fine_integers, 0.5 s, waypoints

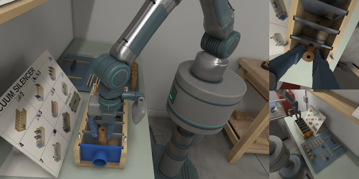R 429 425 135, 0 0 -100, -99 -15 1, 29. Base. Camera 353 820 621, 2 -81 -58, -98 -12 14
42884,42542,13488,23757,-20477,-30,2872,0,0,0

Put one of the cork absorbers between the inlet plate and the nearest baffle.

42912,42563,9793,23801,-20505,-23,0,11,8,1
